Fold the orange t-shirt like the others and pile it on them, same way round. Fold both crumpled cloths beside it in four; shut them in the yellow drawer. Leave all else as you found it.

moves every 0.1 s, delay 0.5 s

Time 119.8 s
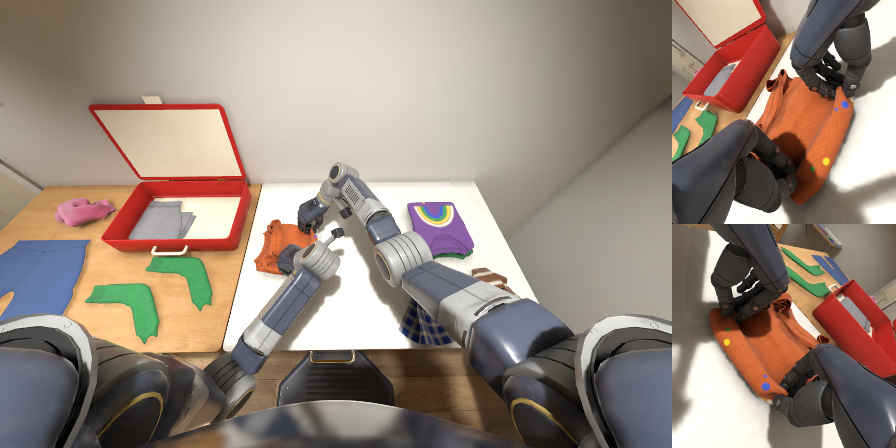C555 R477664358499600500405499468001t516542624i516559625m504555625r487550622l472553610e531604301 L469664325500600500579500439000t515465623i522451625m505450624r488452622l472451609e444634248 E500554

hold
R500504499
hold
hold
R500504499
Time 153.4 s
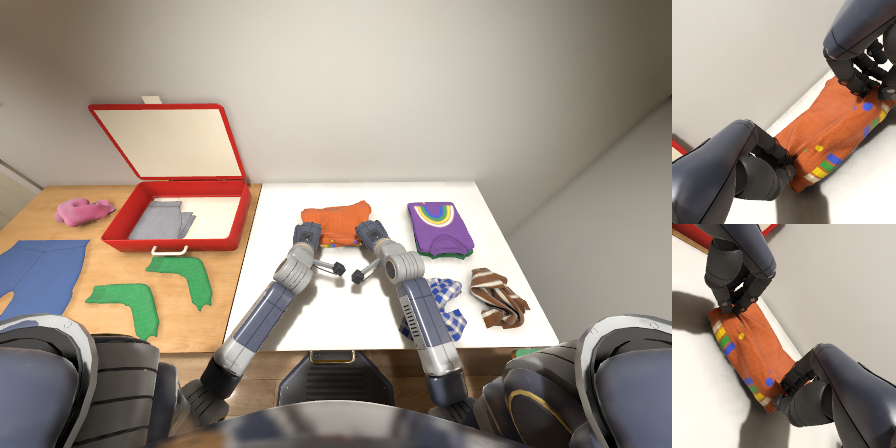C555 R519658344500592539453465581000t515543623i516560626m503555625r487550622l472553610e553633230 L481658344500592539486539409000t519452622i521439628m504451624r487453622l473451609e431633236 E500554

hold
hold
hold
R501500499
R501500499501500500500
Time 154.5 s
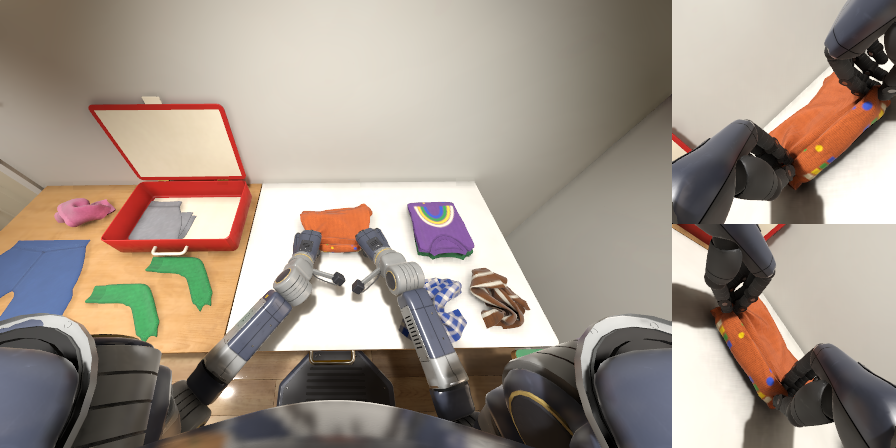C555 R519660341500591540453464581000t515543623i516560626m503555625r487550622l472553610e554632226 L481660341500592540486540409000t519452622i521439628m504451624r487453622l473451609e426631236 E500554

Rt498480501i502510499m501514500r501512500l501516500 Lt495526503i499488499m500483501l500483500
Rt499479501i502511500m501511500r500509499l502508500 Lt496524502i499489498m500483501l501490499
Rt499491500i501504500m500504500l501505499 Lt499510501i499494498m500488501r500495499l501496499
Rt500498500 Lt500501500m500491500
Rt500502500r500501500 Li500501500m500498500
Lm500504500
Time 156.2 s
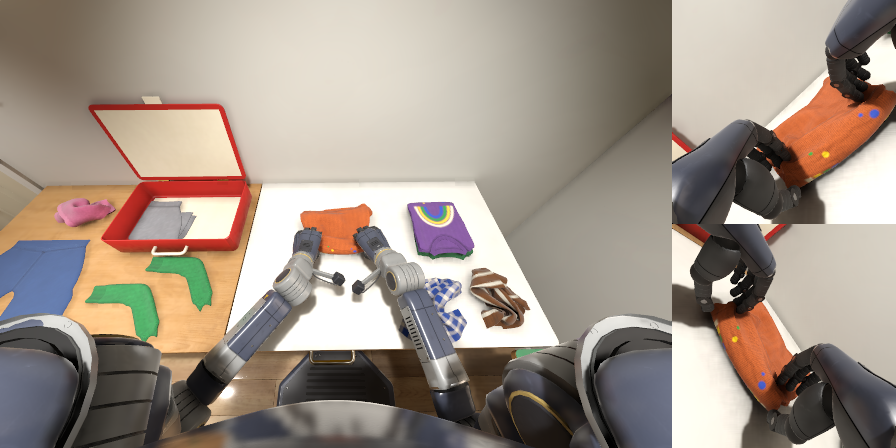C555 R519659340500591541453464580032t515523624i521570625m504570625r487571622l473573609e554632225 L481659340500591540486540409032t515477624i521430626m504429625r487429621l472428609e426631236 E500554

R507486512493499501500 L493486511494507500500
R508487516493499501500 L491487515494507501500
R508487520494499502500 L490488518494506501500
R510488524494499502500 L489489521494506501500
R511489527494499501500 L488489524494507501500
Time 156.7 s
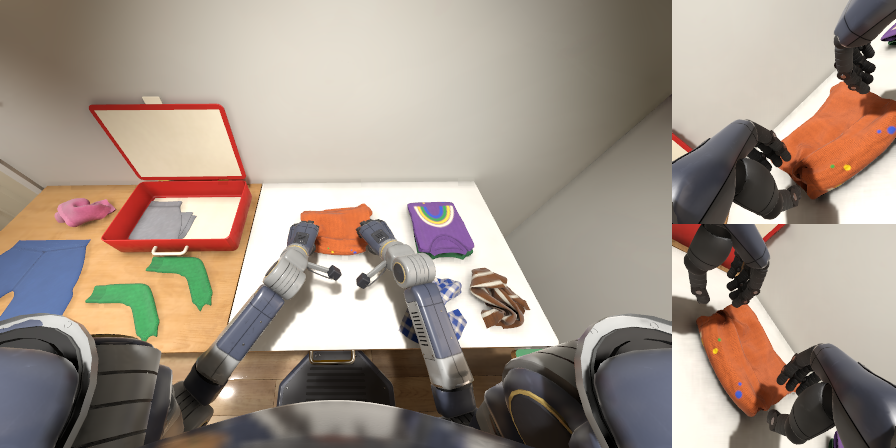C555 R521650340499593537453467582032t515523624i521570625m504570625r487571622l473573609e553633229 L479650340501593537483536409032t515477624i521430626m504429625r487429621l472428609e428632236 E500554

R511489531494499501500 L486490528494507501500
R511490534494499501500 L485491532494507501500e543478555
R512492538494499501500 L484491535495507501500e529475558
R511493537494499501500 L484492534495506501500
R507495523 L490495521497504501500
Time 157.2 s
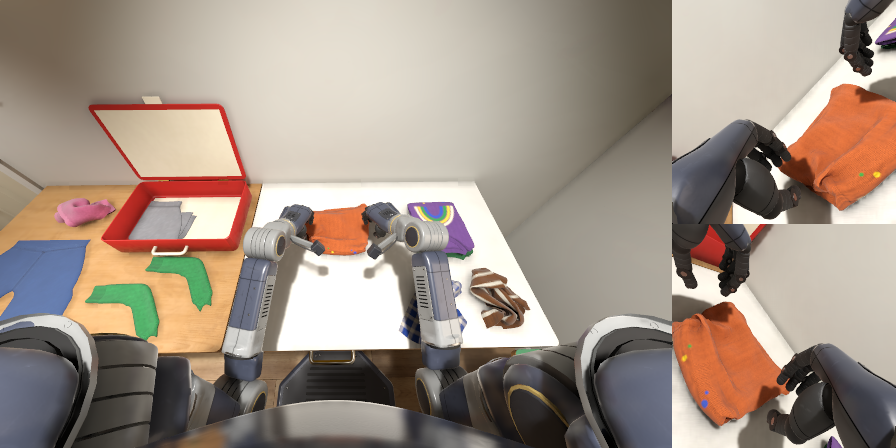C555 R526643349496597525452476584032t515523624i521570625m504570625r487571622l473573609e549634247 L474643348504597525472525407032t515477624i521430626m504429625r487429621l472428609e455634243 E500554

R503498506499500500500 L496497506
hold
hold
hold
hold
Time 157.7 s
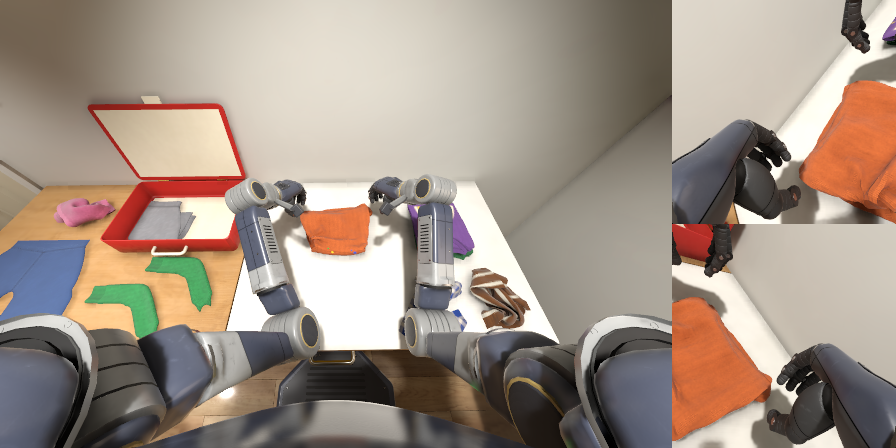C555 R532638368493599513450485586032t515523624i521570625m504570625r487571622l473573609e547628273 L466639365506599513460514410032t515477624i521430626m504429625r487429621l472428609e475622271 E500554

R499500501 L500501500
R499500500 L500501500
hold
R499500499
hold
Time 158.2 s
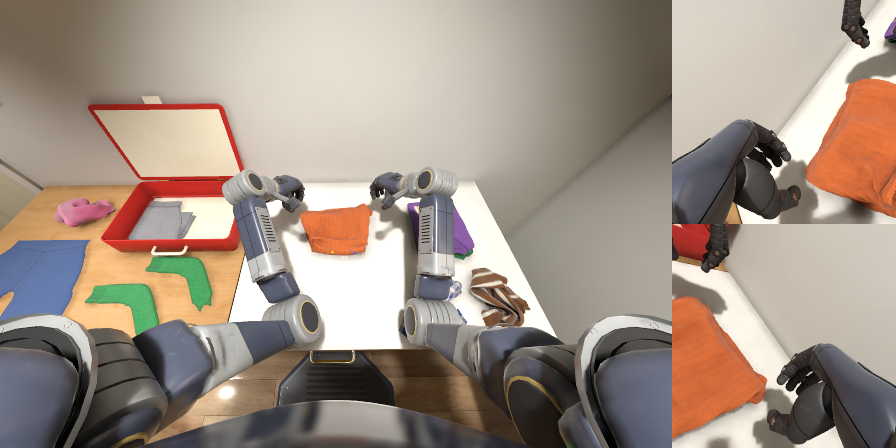C555 R533638370493599512450486586032t515523624i521570625m504570625r487571622l473573609e547627275 L465638367506599512458514410032t515476624i521430626m504429625r487429621l472428609e475621274 E500554

hold
R492508505499504499500 L506508503499496500500
R485518511497509499500 L511518507497493501500
R482521513496510499500 L512522508495492501500
R483519512496510498500 L512519507496491501500
R486518509496510498500 L510517506496491502500
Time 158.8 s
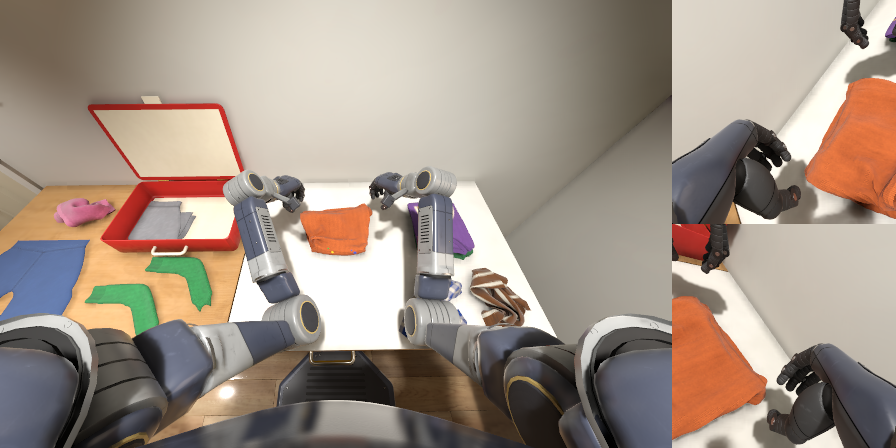C555 R532638370493599512450486586032t515523624i521570625m504570625r487571622l473573609e547627275 L465639368506599512458514410032t515476624i521430626m504429625r487429621l472428609e475621274 E500554

R489516507496511498500e489496505 L508516504496492502500
R492514506496511498500 L506515503496492501500
R494513503497509498500 L503514502496492501500
R498512501498506499500 L501512501498495501500
R499511500 L501511500
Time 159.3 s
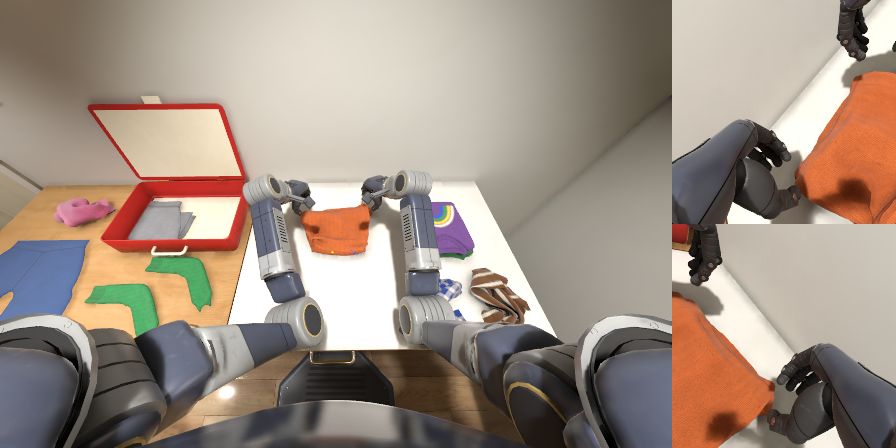C555 R525647375497600507463493592032t515523624i521570625m504570625r487571622l473573609e544626277 L470647371503600507470508405032t515476624i521430626m504429625r487429621l472428609e477620272 E500554

R500510499 L500511498e501500499
R500509499 L500509498500500500500
R500508499 L500507499
R500507499t500503500m500499500r500495500l500495500 L499507499
R500506499t501507499i500497500m500498500 L499506499
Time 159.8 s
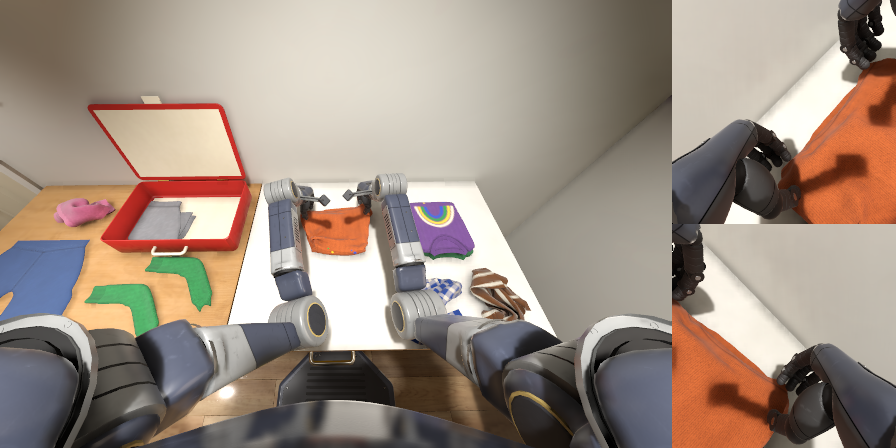C555 R522655378500600500479500598032t515523624i521570625m504570625r487571622l473573609e540624279 L473655373500600500483500402032t515476624i521430626m504429625r487429621l472428609e479619273 E500554

R500505499t501510498i500495499m500497499 L500505499
R500504499r500498500l500497500 L500504499
R500503499t500503500i500498500m500498500r500498500l500497500 L500504499
R500503499t499498501r500498500 L500503499t501500500
R500502499t499497501i500501500r500498500 L500502499
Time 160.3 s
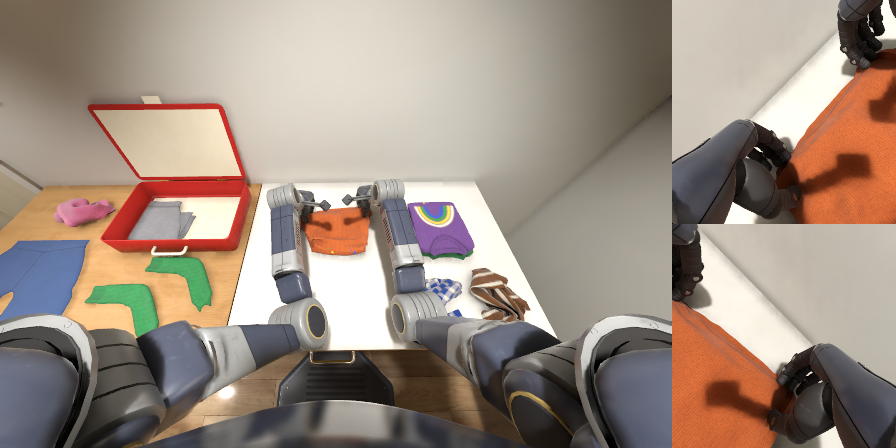C555 R522660378500600500479500598032t515524624i521570625m504570625r487570622l473572609e540625278 L472661373500600500483500401032t515476624i521430626m504429625r487429621l472428609e479620272 E500554

Rm500499500r500498500l500498500
Rr500498500
Rt500498501i500500501
Rt500497501
hold
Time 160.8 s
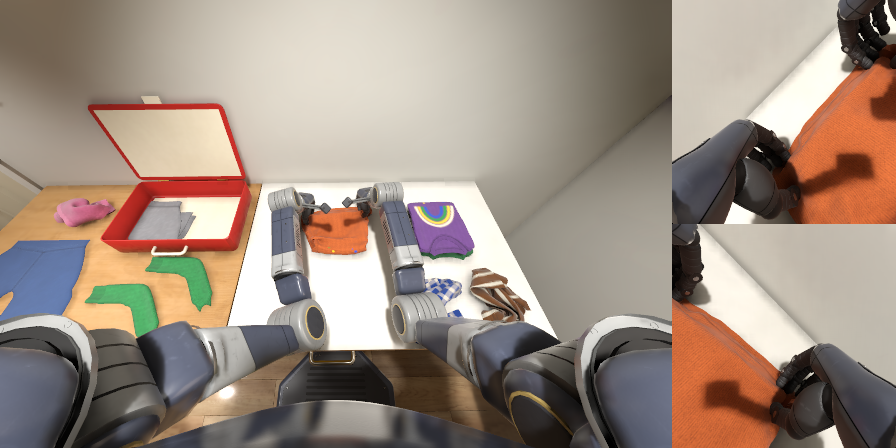C555 R522663378500600500479500598020t516532623i521566625m504567625r487564622l473566609e540625278 L473663373500600500483500401032t515476624i521430626m504429625r487429621l472428609e478620272 E500554

Rr500499500l500499500
Rt500499500i500499500m500499500 Lt500499501i500502500r500501500l500502500
Rt500509498i500494499m500497500 Lt500496500i500506500m500504500r500504500l500505500
Rt502522492i499488496m500493498 Lt500495500l500505500
Rt504533485i499482493m500490496r500499500l500499500 Lt500494500i500506500m500504501r500504500l500505500
Rt503528487i499484494m500491497r500498500l500498500 Lt500495500i500506500m500504500r500504500l500505500
Lt500495500i500506500m500505500r500504500l500505500
Rm501494498r500498500l500498500 Lt500495500i500506500m500506500r500504500l500505500
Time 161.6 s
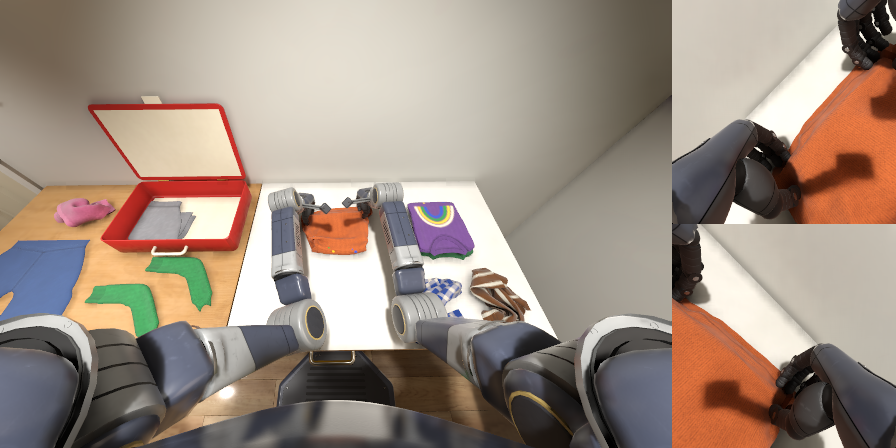C555 R522663378500600500479500598021t516530624i521566625m504566625r487561622l473563609e540625278 L473663373500600500483500401031t515476625i521431626m504430625r487430621l472429609e478620272 E500554

Rt503522489i500482494m501492498r500497500l500497500 Lt500494500i500507500m500505500r500504500l500505500
Rt503523488 Lt500494500i500507500m500505500r500504500l500505500
Rm500491497r500497500l500497500 Lt501493499i500508499m500505499r500504500l500505500
Rt503525487i498481492m500490496r500497500l500497500 Lt501493499i500508498m500505500r500504500l500505500
Ri497480492 Lt501493499i500508498m500505500r500504500l500505500
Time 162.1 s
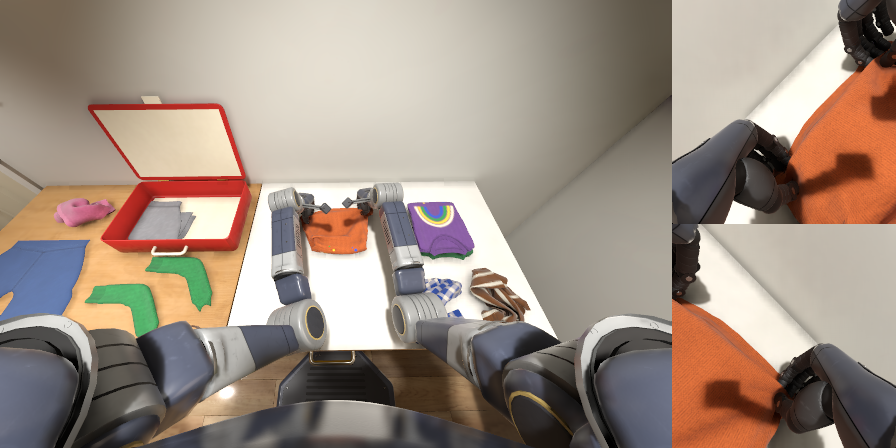C555 R522663378500600500479500598001t516544620i520561624m504559624r487559622l473561609e540625278 L473663373500600500483500401017t515470625i521440626m504437625r487436621l472437609e478620272 E500554

Rr500498500 Lm500504500r500504500l500505500
Rt503525486l500499500 Lt501498499m500505500r500505500l500506500
Rt503526486i500479492m500490496r500499500l500499500 Li500502499m500505500r500505500
Rr500499500 Lm500505500r500505500
Rm501490496l500499500 Lt501493499i500504499m500501500r500506500
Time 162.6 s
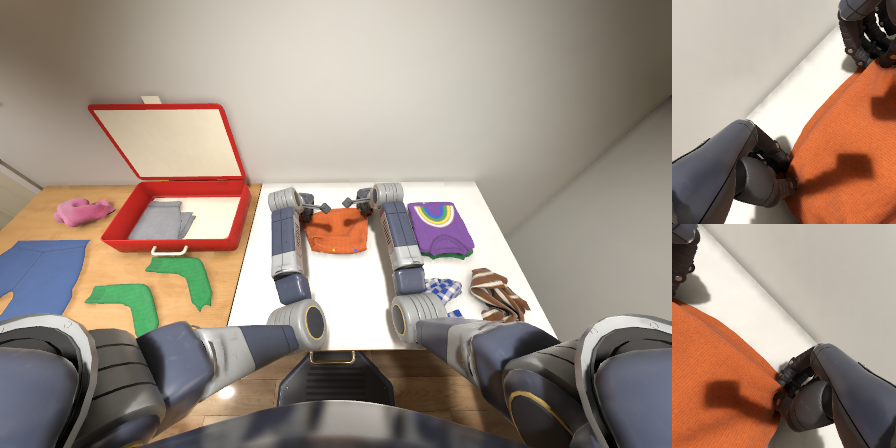C555 R522663378500600500479500598000t517544621i523560625m504558624r487555622l473557609e540625278 L473663373500600500483500401004t514465625i521448626m504444625r487442621l472445609e478620272 E500554

Rt503526486i496478491m501490496r500498500l500498500 Lt502478493i499510496m500503497
Lt504465485i498517492m500507495
Rt504526486 Lt506460479i497523489m501510494
R500500499t506527485 Lm501509495
Rm502490496 Li497524488
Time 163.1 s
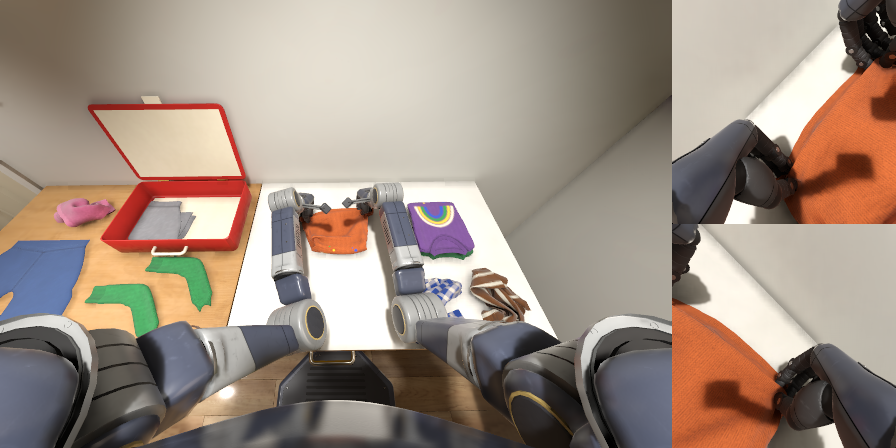C555 R522663378500600500479500598000t516545621i524560626m503556624r487553622l473556609e540625278 L473663373500600500483500401001t514467625i521450625m504451626r487449621l472451609e478620272 E500554

Ri504477491r500499500
Rl499499500
hold
hold
Ri503477490
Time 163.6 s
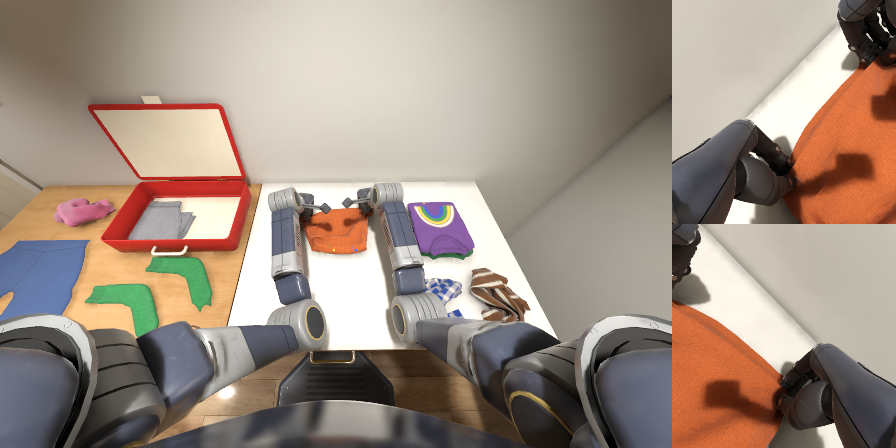C555 R522663378500600500479500598000t514545621i516560626m503556625r487552622l473554609e540625278 L473663373500600500483500401000t514463625i521449626m505451625r487453621l472451609e478620272 E500554

hold
Rm500489495
Rt504528485
Rr500499500l500499500
Rt503528484
Ri497476490m502490495
Rr500499500
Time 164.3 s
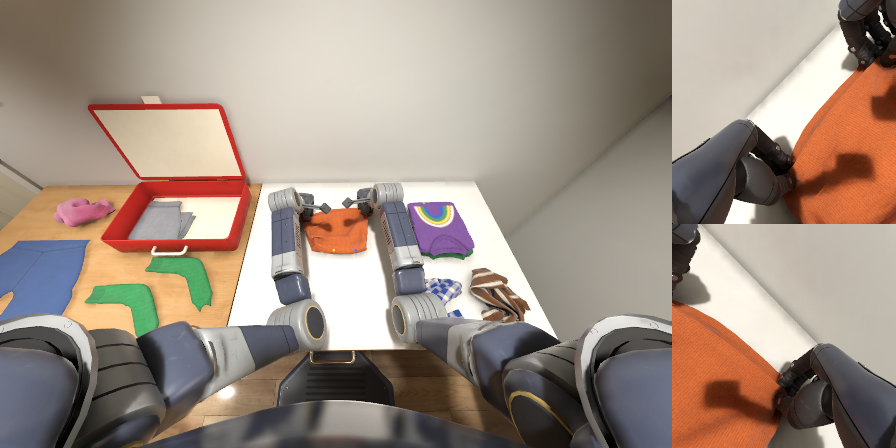C555 R522663378500600500479500598000t516545621i521559626m505555625r487551622l472553609e540625278 L473663373500600500483500401000t515462624i522449626m504451625r487453621l472451609e478620272 E500554

Rt503528484
Rl500499500
hold
hold
hold
R500495498 L500495498
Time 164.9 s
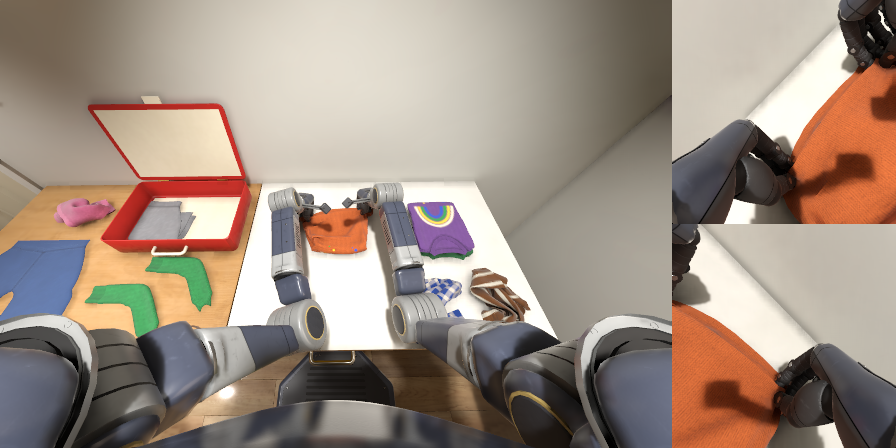C555 R522663378500600500479500598000t517546622i523559626m504554625r487550622l472552609e540625278 L473663373500600500483500401000t515462624i522449626m504451625r487453621l472451609e478620272 E500554

R500489496 L500490497
R499487495 L500487497
R499486496 L500486496
R500486496 L499486496
R500486497 L499486496
R500487496 L500487497
R500487496 L500487497
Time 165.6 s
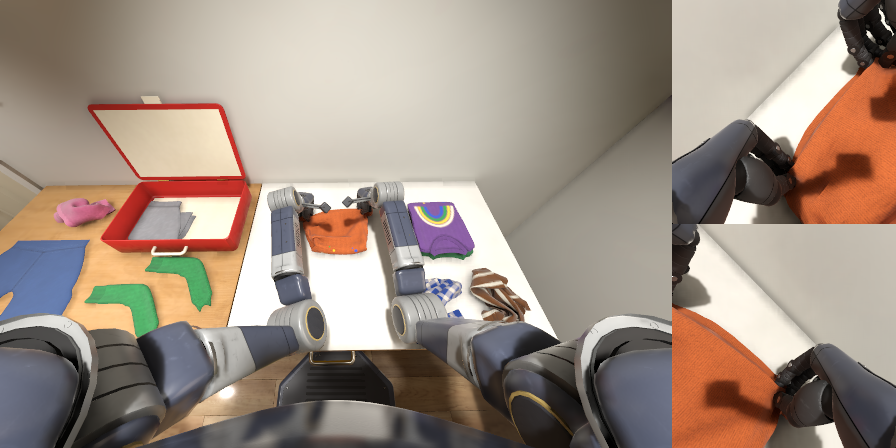C555 R522661378500600500479500598000t517546622i524559627m504554625r487549622l472551609e540625277 L473661372500600500483500401000t515462624i522448626m504451625r487453621l472451609e478620271 E500554

R500487496 L499487496
R500488496 L500488496
R500492497m500489495 L500492498
hold
hold
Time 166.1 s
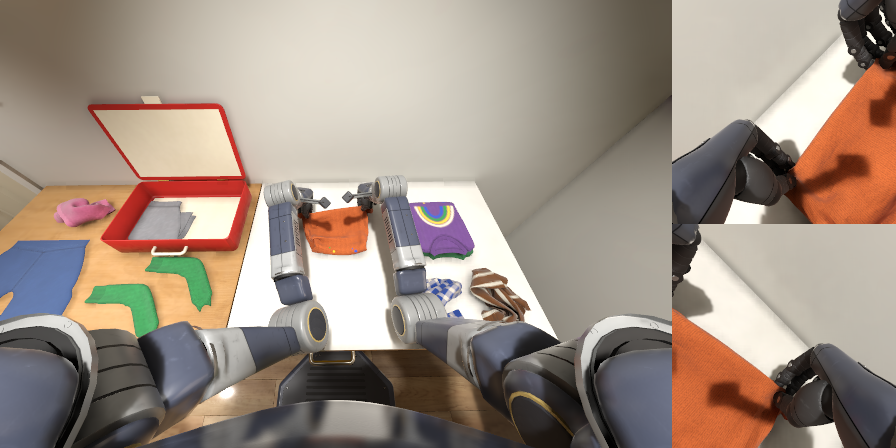C555 R522654376500600500479500598000t517546622i524559627m504554625r487549622l472551609e540625277 L473654370500600500483500401000t515462624i522449626m504451625r487453621l472451609e479620271 E500554

Rt503529483
Rr500499500
Ri496476489
R500498499 L500498498
hold
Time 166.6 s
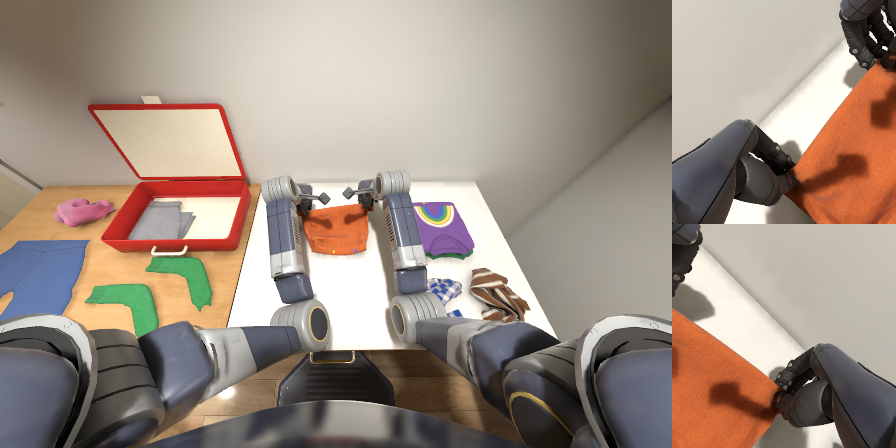C555 R522649375500600500479500598000t517546622i524559626m503554625r487549622l472551609e540625278 L472650370500600500483500401000t515462624i522449626m504451625r487453621l472451609e480619271 E500554

hold
R500499498
hold
hold
hold
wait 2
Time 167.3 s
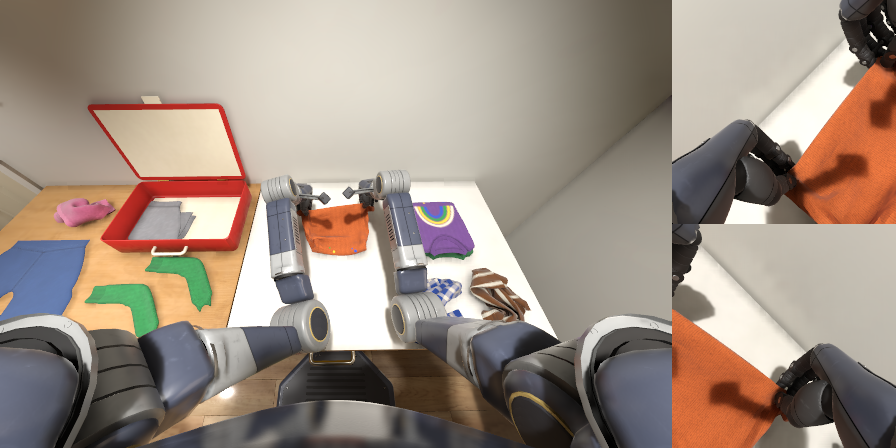C555 R522649375500600500479500598000t515546622i520559626m503554625r487548622l472551609e540625278 L473649369500600500483500401000t515462624i522448626m504451625r487453621l472451609e480619271 E500554

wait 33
R500491495502500500500 L500492495501500500500
R500484491503500501500 L500485492502500500500
R500481489503500501500 L501482490503500499500e504500494
R500480489 L501482490503500499500
R500481489502500500500 L501483490503500500500
R500482490503500500500 L500483491503500500500
R499481489503500501500 L500483491502500499500
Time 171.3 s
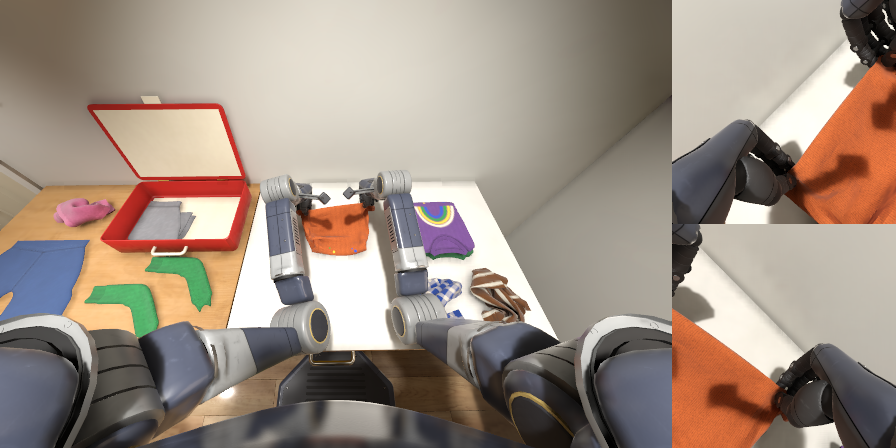C555 R522647373500600502479498598000t515546622i520559626m503554625r487548622l472551609e540625277 L473647368500600501483501401000t515462624i522448626m504451625r487453621l472451609e480619270 E500554

R499482490502500501500 L500484491502500499500
R500489494 L501489494
R500496497501500500500
hold
hold
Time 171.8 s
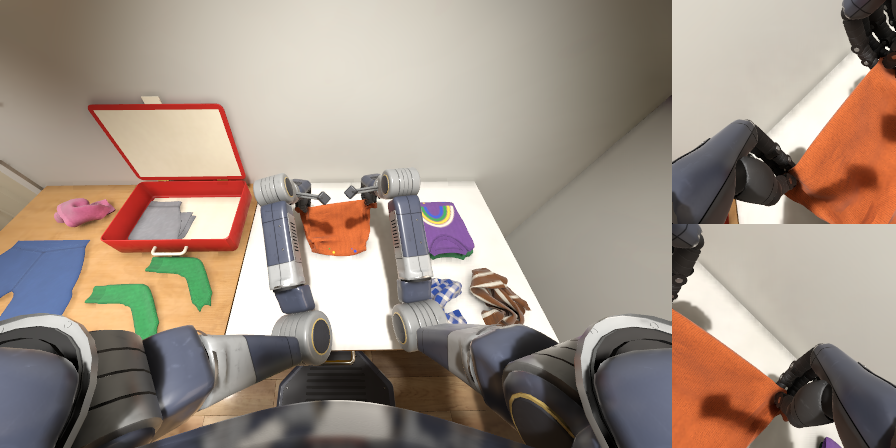C555 R522637368499600507479493598000t515546622i520559626m503554625r487548622l472551609e540627274 L473638364501600507483507402000t515462624i522448626m504451625r487453621l472451609e481620267 E500554

hold
B499500500
B491500500
B476500500
L499498496501500500500 B461500500
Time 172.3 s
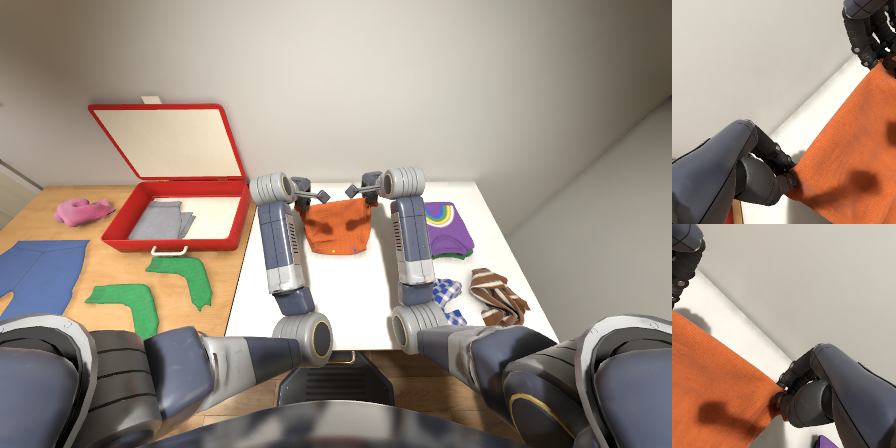C555 R522633366498600509479491597000t515546622i520559626m503554625r487548622l472551609e540627273 L473634362502600508483508402000t515462624i522448626m504451625r487453621l472451609e481620266 E500554

B452499500
L500497495 B452499500
B460500501
B475500500
hold
hold
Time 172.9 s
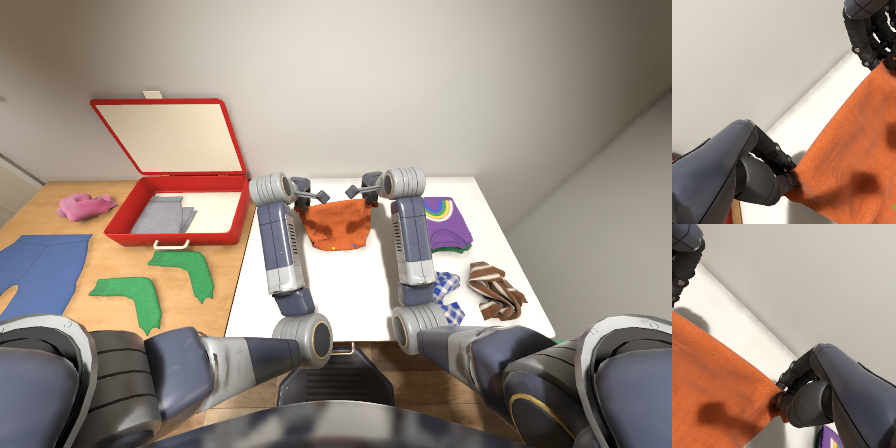C555 R522634365498600508479491597000t515546622i520559626m503554625r487548622l472551609e541627270 L473635361502600508483508402000t515462624i522448626m504451625r487453621l472451609e481620263 E500554

hold
L500499499
hold
hold
hold
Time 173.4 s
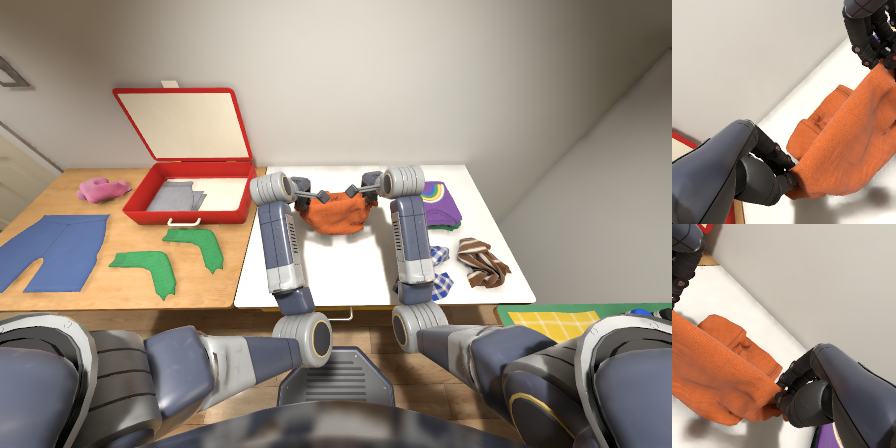C554 R522632368498600510479490597000t515546622i520559626m503554625r487548622l472551609e541627276 L473634364502600509483509402000t515462624i522448626m504451625r487453621l472451609e481621269 E500554

hold
hold
hold
hold
hold
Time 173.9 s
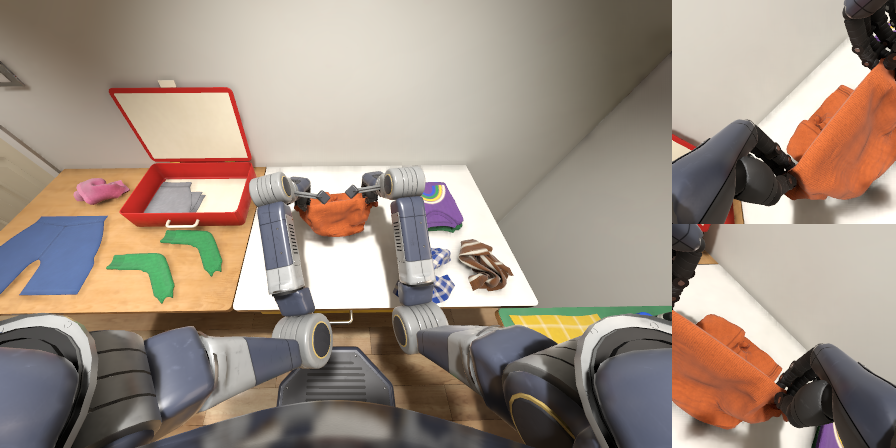C555 R522633366498600509479491597000t515546622i520559626m503554625r487548622l472551609e540627274 L473634362502600509483509402000t515462624i522448626m504451625r487453621l472451609e481621266 E500554

hold
R500501488501500500500 L500501490501500500500
R500502477502500500500 L500502481502501500500
R499502473502500501500 L499503476502501499500
R499503473502500501500 L499503476502501499500
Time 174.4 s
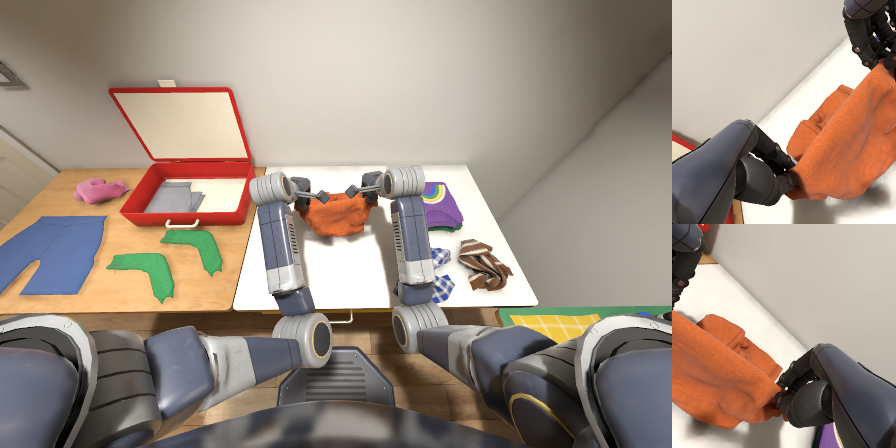C555 R522633366498600509479491597000t515546622i520559626m503554625r487548622l472551609e540627273 L473634362502600508483509402000t515462624i522448626m504451625r487453621l472451609e481621266 E500554

R500505475502500500500 L499505478502501500500
R500506476502500500500 L499506479502501500500
R500506476502499501500 L500506479502501499500
R500506476502499501500 L500507479502501499500
R500507476502500500500 L499507479502501500500
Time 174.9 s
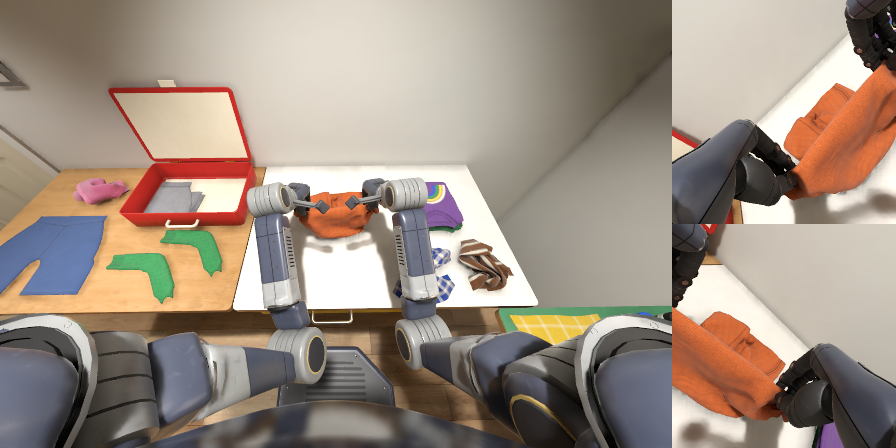C555 R522634359498599511479489597000t515546622i520559626m503554625r487548622l472551609e542630266 L473635356502599511482511402000t515462624i522448626m504451625r487453621l472451609e478625259 E500554

R500508476502500500500 L499508479502501500500
R499509477502499501500 L499508480503501499500
R499509477502499501500 L499508481503502499500
R500510478503499501500 L499509481503502499500e431494492
R501512478503499501500 L500511480503501499500e433488494
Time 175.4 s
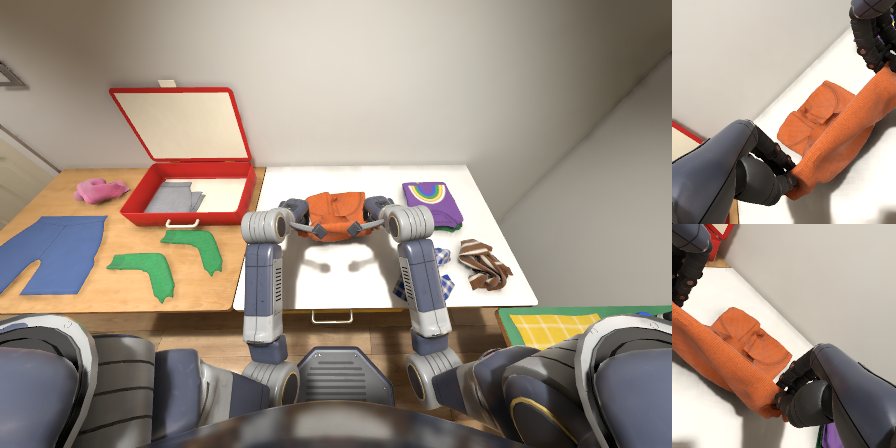C555 R522637346496599515479484596000t515546622i520559626m503554625r487548622l472551609e547634251 L473639345503599515481515403000t515462624i522448626m504451625r487453621l472451609e464632246 E500554

R501513478503499500500 L500512480503501499500e445484493
R500514479503499500500 L499514481502501499500e457483491
R500515479503499501500 L499514481503501499500
R501516479503499501500 L499515481503501499500
R501517480503499501500 L499516482502501499500
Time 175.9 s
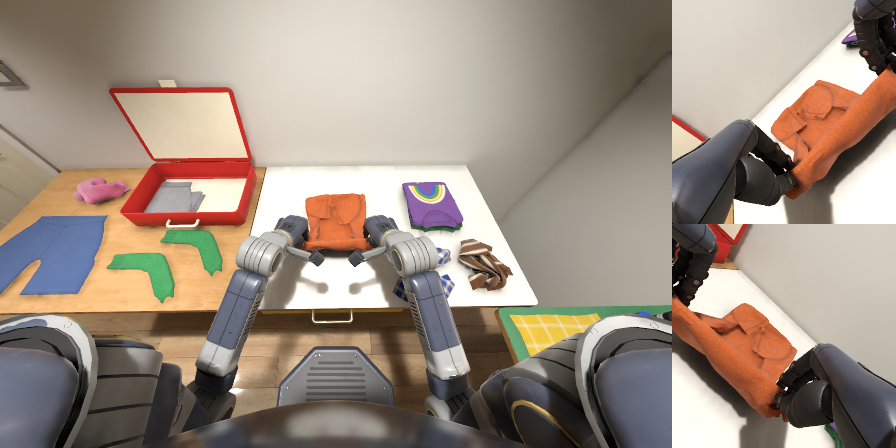C555 R522642334495598520478479595000t515546622i520559626m503554625r487548622l472551609e553634234 L473643335504598520478521405000t515462624i522448626m504451625r487453621l472451609e432633237 E500554

R500519480503499501500 L499517482502501499500
R501519480503499501500 L499518482503501499500
R501518482503499501500 L500517484503501500500
R500511489 L500510490
R500504496 L500503496
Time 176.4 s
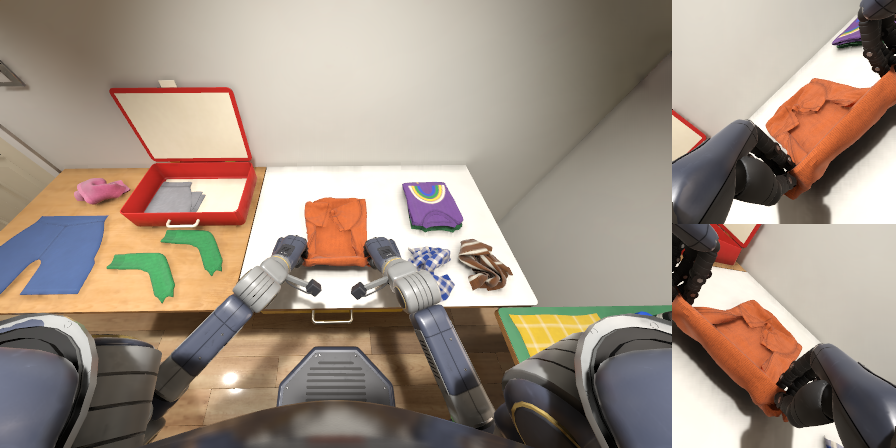C555 R522650323494597525477474594000t515546622i520559626m503554625r487548622l472551609e561628216 L473651325507596526477527406000t515462624i522448626m504450625r487453621l472451609e409624232 E500554

hold
hold
hold
Rt504527485i500477490m502491495r500501500l500501501 Lt505465482i497522489m500508495r500499500l500499500
Rt502511494i500488495m501500498r499509501l498508501 Lt503481492i498507497m500498499r500491501l498492501
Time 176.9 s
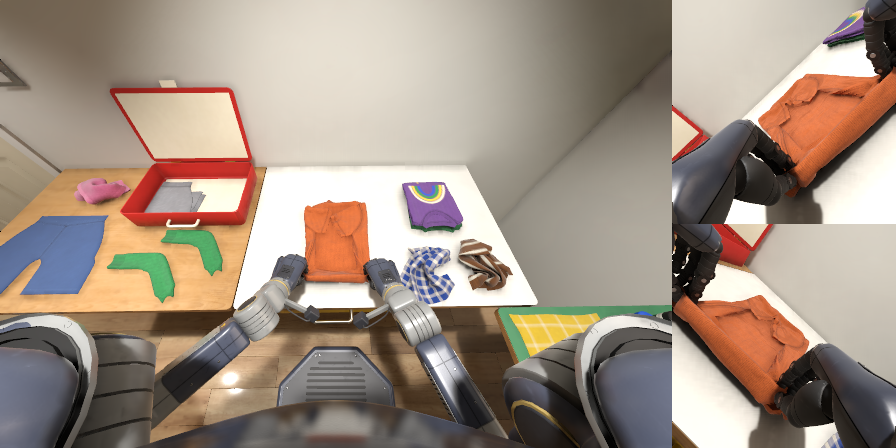C555 R522659315492595530475469592000t515546622i520559626m503554625r487548622l472551609e565621204 L472659317508595530476531408000t515462624i522448626m504450625r487453621l472451609e403619226 E500554

Rt500488501i502504498m501512499r500516501l499517501 Lt501505499i499490500m500488500r498480501l498479501
Rt500476503i503511499m501512499r500521501l500520500 Lt500517501i500483500m501484501r499479500l500478500
Rt499474503i502513499m501516500r501513499 Lt501520501i500482499m501479501r501486500
Rm500510501r500508499l501508499 Lt500516501m500487501r502491499l501493499
Rt500494500i500503500m500505501r500504499 Lt500505500i500495499l501497499
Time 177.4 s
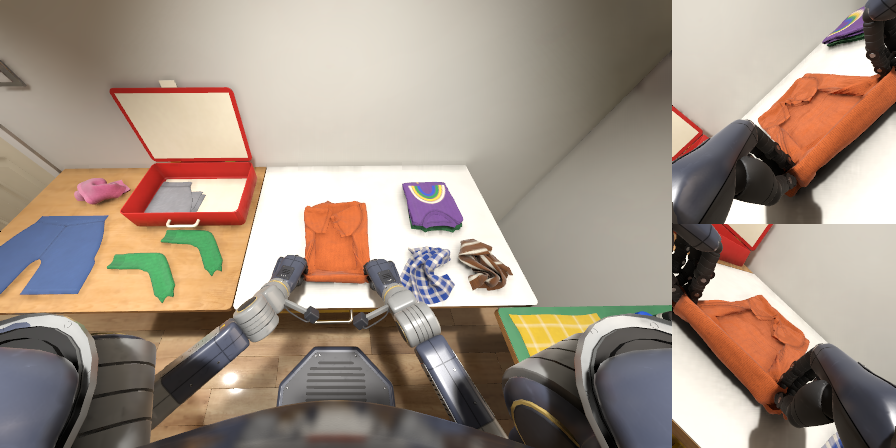C555 R522660314492595530475469592000t515546622i518560626m503554625r487549622l472552609e565621204 L472660317508595530476531408000t515461624i522448626m503451624r487453621l472451609e403619225 E500554

Lm500499500
Rt500502500 Li500501500r500499500
hold
hold
R501499499 L501499499
